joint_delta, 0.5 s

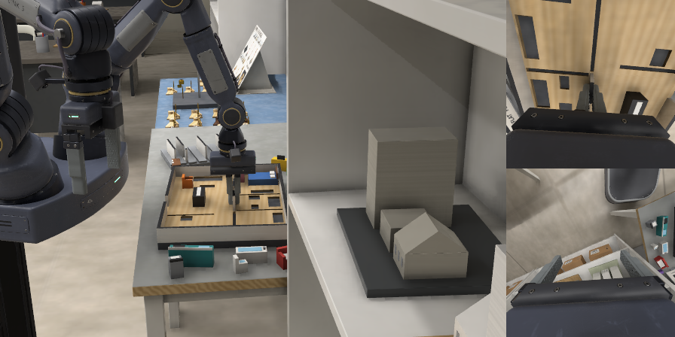R joints -4 9 -31 91 -14 72 -23, 386 -431 337, 0 0 -100, 0 100 0, 110. L joints -22 54 -34 111 18 21 89, 421 205 48, 0 0 -100, -96 -27 0, 5. Torso joints 590. Base. Camera 888 -1392 709, -24 91 -33, 97 25 -2

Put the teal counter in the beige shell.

R500499500500499501500500 L504505503500501494499515 B500500500
